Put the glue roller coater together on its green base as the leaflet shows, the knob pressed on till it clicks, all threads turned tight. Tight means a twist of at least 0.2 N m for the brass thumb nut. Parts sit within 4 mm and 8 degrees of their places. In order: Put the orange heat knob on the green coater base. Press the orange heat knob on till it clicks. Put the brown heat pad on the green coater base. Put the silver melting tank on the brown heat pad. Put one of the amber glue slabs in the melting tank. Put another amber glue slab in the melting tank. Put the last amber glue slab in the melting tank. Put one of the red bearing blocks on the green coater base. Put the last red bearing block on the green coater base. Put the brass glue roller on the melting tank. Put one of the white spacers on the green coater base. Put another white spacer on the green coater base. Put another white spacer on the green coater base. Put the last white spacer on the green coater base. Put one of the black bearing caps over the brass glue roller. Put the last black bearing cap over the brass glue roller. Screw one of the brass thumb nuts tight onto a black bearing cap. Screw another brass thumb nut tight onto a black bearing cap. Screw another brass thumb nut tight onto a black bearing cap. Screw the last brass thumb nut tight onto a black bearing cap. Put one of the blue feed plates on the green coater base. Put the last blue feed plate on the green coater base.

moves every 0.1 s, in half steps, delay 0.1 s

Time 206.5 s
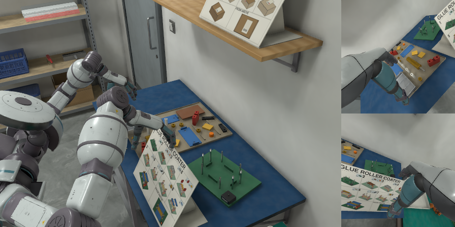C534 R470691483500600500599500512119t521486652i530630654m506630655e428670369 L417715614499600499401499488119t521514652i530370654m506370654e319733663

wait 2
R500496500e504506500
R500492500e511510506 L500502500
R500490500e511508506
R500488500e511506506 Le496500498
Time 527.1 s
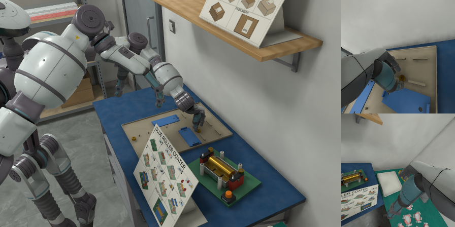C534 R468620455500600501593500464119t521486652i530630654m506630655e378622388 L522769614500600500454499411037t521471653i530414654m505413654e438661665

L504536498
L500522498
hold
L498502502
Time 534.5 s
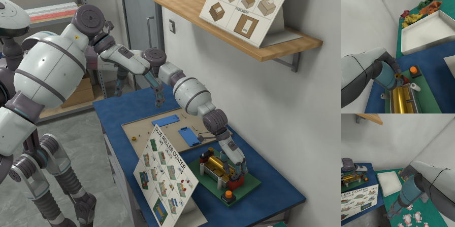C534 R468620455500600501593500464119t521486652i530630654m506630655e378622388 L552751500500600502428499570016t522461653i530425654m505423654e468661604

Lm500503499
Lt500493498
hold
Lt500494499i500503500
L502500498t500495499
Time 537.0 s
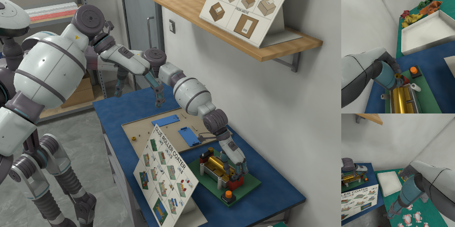C534 R468620455500600501593500464119t521486652i530630654m506630655e378622388 L553751500500600502428499570016t522461653i530426654m505424654e468662604

Li500504499
hold
Lt500494498i500504499m500503499
Li500503499
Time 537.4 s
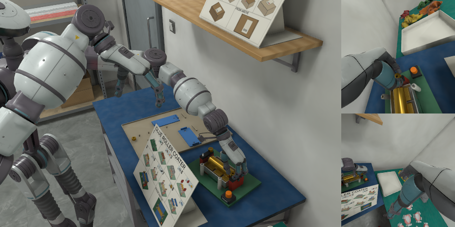C534 R468620455500600501593500464119t521486652i530630654m506630655e378622388 L553751500500600502428499570016t522461653i530425654m506423655e468662604

L502502498t500495499
L504502500
L502502504
L498500504
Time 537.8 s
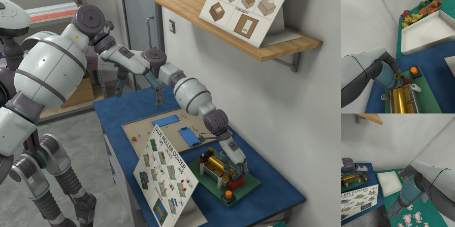C534 R468620455500600501593500464119t521486652i530630654m506630655e378622388 L553751500500600502428499570016t522461653i530425654m506423655e468662603

L496500504
L496502500
L496504496t501493498i500505499
Lm500504498
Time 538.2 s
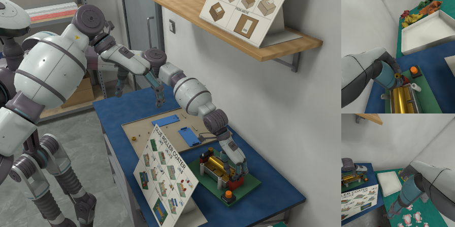C534 R468620455500600501593500464119t521486652i530630654m506630655e378622388 L553751500500600502428499570016t522460653i530425654m506423655e468662604

L500504500t501492498
Li499506498
L500502502t500494499i499505499
Lt500496499i499504499
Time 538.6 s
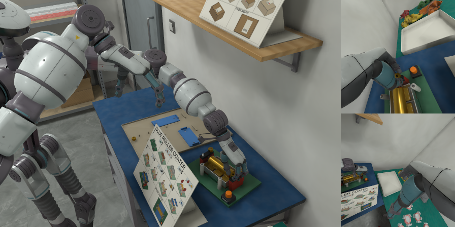C534 R468620455500600501593500464119t521486652i530630654m506630655e378622388 L553752500500600502428499570016t522460653i530425655m505423654e468662604

hold
Lm501503499
L500502502t501494498
L500506502t501493498i500505498
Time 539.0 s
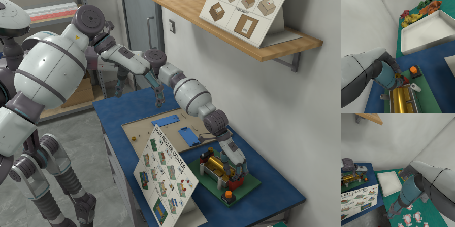C534 R468620455500600501593500464119t521486652i530630654m506630655e378622388 L553752500500600502428499570016t522461653i530425655m506423654e468662604

L498510500t501492498m500504499
L498512500
hold
L500498502
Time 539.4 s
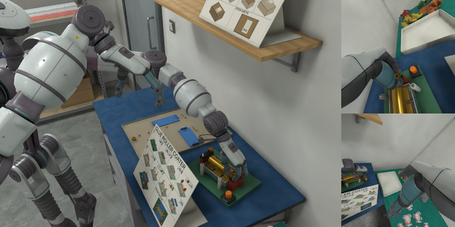C534 R468620455500600501593500464119t521486652i530630654m506630655e378622388 L553753500500600502428499570016t522460653i530425654m506423655e467663603

hold
hold
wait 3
L516498520498500500500t500496499i500504499m500503499
L526494536496500500500t500499500i500501500m500501500
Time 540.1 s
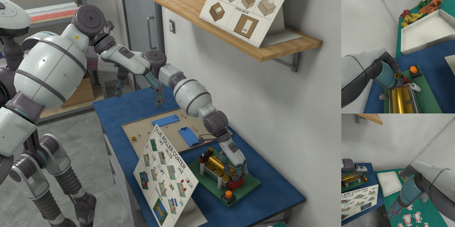C534 R468620455500600501593500464119t521486652i530630654m506630655e378622388 L553753500500600502428499570016t522460653i530425654m506423655e467663603

L506494538t498500500i499500500m500498501
L476498526t498500500i499504499m500497501
L450504486t500502500i499507498m500497500
L446504452i500512497e504496486
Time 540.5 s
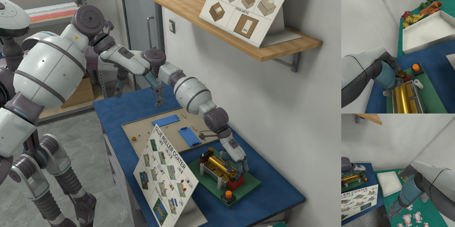C534 R468620455500600501593500464119t521486652i530630654m506630655e378622387 L553752504500600500428501570024t522460653i530410657m506422655e466663609

L468504440t500503500i500514497m501499499e508498462
L498504446t500502500i500509497m502508497e508506450
L542500490i500501500m501507498e504508462
L566496529i500497500m500502499e500506480
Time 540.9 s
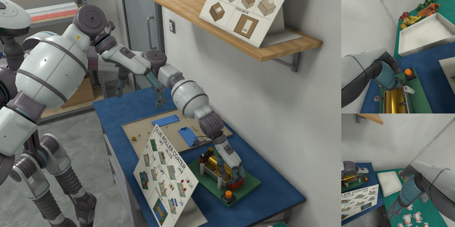C534 R468620455500600501593500464119t521486652i530630654m506630655e378623388 L549753495500600500428500570022t522463653i530423654m506418655e468663603

L554502560t499501500e496506510
L531506574i500498500m500499500e494502538
L498506556e494496552
L454506512t496497499e494492546
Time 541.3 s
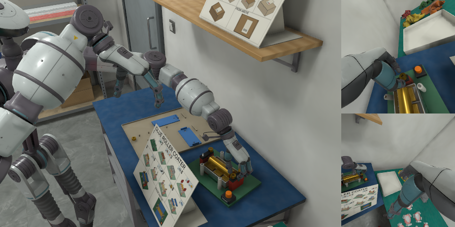C534 R468620455500600501593500464119t521486652i530630654m506630655e378622387 L558752505500600500428500570026t524466654i530420654m506420654e467664604

L436506476t499499500m500505499e498492522
L432506444m500509498e502498492
L455510434t501500500i501513498m500504499e506506464
L490508444m502509498
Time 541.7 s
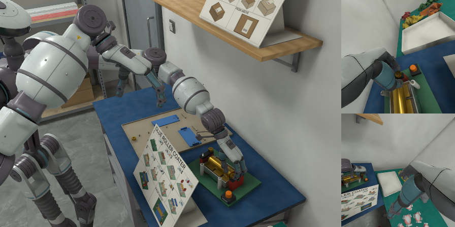C534 R469620455500600501593500464119t521486652i530630654m506630655e378622388 L550752501501600499428501569031t521464653i530415655m504411656e467662608

L536502482i500501500m501509497
L564498522t500501500m500502499
L558502556m500499500
L537504570i500499501m500498501
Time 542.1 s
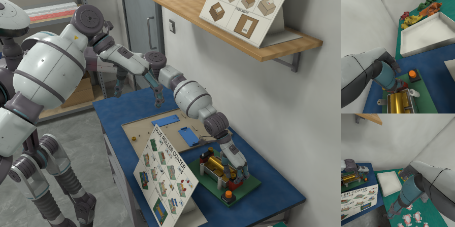C534 R468620455500600501593500464119t521486652i530630654m506630655e378622387 L554752496500600500428500570025t527467653i530421654m506421653e468664600

L504506558t489493499i500499500e494492548
L460506520t497497500
L438504484t500499500
L430506452m500507498
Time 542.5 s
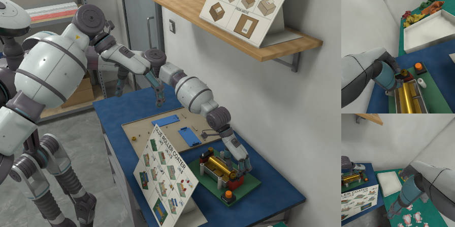C534 R469620455500600501593500464119t521486652i530630654m506630655e378622388 L556752506501600499429501570029t520465653i530417655m506413656e467663608

L449508434i501511499
L482506440i500511498e508504450
L526504472i500503499m501511497e506502454
L562496512i500499500m500503499e502502468
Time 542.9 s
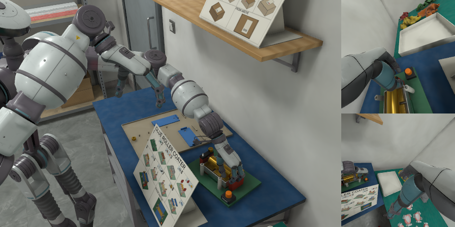C534 R468620455500600501593500464119t521486652i530630654m506630655e378622388 L548754495500600500428500570025t521464653i530420654m506418654e467664604

L560504550m500499501e498508498
L542504568m500498501e496506526
L512506566t490495499e494500548
L470504530t495495499e494492550
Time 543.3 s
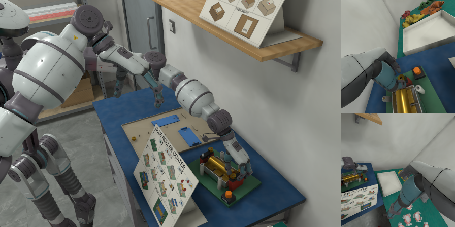C534 R467620455500600501593500464119t521486652i530630654m506630655e378622387 L558753503500600501428499570028t525468654i530420654m506420654e467664602

L442504492t499499500e496490534
L430506458t501500500m500508498e500496508
L443508434i501509499m500507498e504502474
L474506438i500512498e506506454
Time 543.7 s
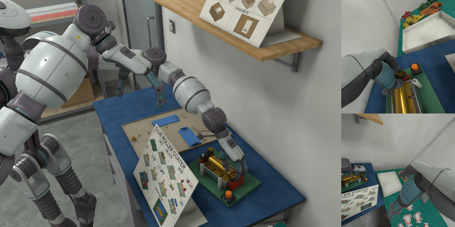C534 R469620455500600501593500464119t521486652i530630654m506630655e378622388 L551752503501600499428501569032t521465653i530410656m505415656e467662609

L516506464i500504499m501511497e506508454
L554500504i500499500e504508466
L562504542m500499500e498508492
L548502562t499500500e496504518
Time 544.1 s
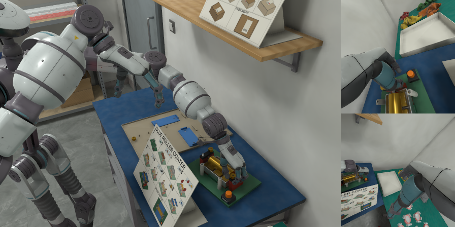C534 R468620454500600501593500464119t521486652i530630654m506630655e378622387 L553753496500600500428500570024t522465653i530421654m506421654e468664600

L518502566t491495499
L478502540t494494499
L446504498t499498500
L432506468t501500500m500508499
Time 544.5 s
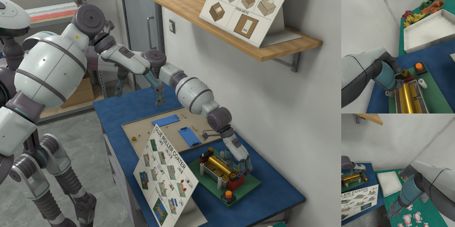C534 R468620455500600501593500464119t521486652i530630654m506630655e378622388 L557753506500600499429501570029t520465653i530419655m506413656e467664607

L446508446i501507499m500509498e504498482
L478504450i500514498m500504499e506500464
L486504464m502510497e504502470
L494500486i500501500m501508498
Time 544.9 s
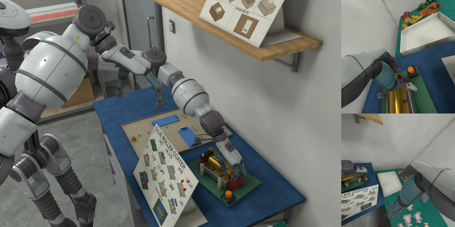C534 R469620455500600501593500464119t521486652i530630654m506630655e378622388 L549753498501600500428500570027t521465653i530419655m505415656e467663605

Li500498500m501505498
Lm500502499
L500504502m500499500
Lm499498501
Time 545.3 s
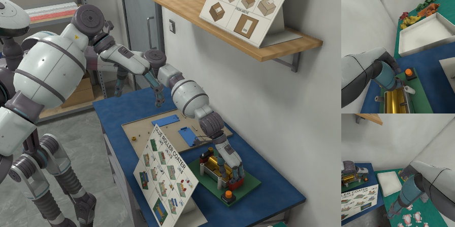C534 R468620455500600501593500464119t521486652i530630654m506630655e378622388 L548753496500600500428500570024t521465653i530420654m506422653e467663604

L512502498
L534504494
L550504510m500499500
L556504542
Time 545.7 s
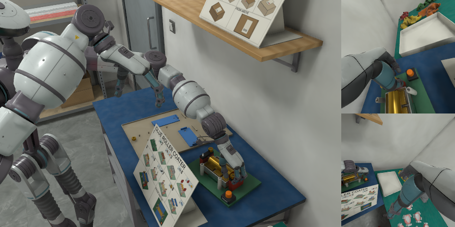C534 R468620455500600501593500464119t521486652i530630654m506630655e378622388 L552753496500600500429500570025t521465653i530419654m505420654e467664601

L538502564
L508502564t490492498e496492552
L466502524t496495499e496486548
L436504484t499499500e498488530
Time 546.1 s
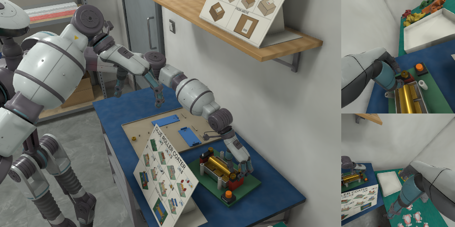C534 R468620455500600501593500464119t521486652i530630654m506630655e378622387 L558753505500600500428500570028t521466653i530419654m506416655e467665605

L434502454t501500500m500508498e502494502
L449504432i501511499m500505499e506502468
L486502442i500511498e506506452
L532502474i500503499m501510497e504508452
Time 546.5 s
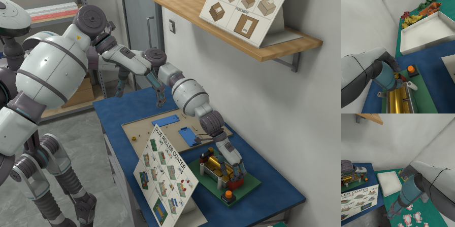C534 R469620455500600501593500464119t521486652i530630654m506630655e378622388 L549754498501600500428501569029t521465653i530418655m505413656e467663606

L562500516i500499500m500502499e502508472
L562504554m500499500e498508500
L540504570m500498501e496504532
L510504568t490495500e494496554
